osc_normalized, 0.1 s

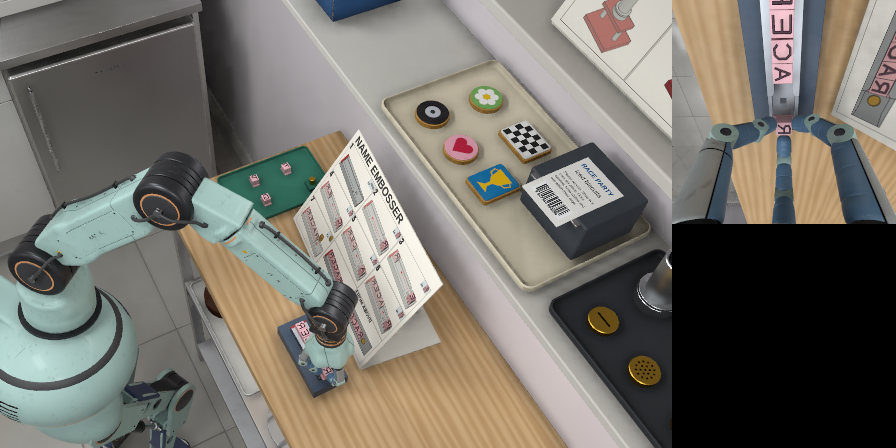R 139 -539 62, 0 -1 -100, 51 -86 1, 18, tips 0 -18 146, 16 9 147, -12 7 145. Base. Camera -484 -876 1544, 51 29 -81, 54 -84 5

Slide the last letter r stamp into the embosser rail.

[0.014, 0.028, 0.002, 0.000, 0.000, 0.000, 0.80, 0.000, -0.010, 0.006, 0.000, 0.000, 0.000, 0.000, 0.000, 0.000, 0.000, 0.000, 0.000]
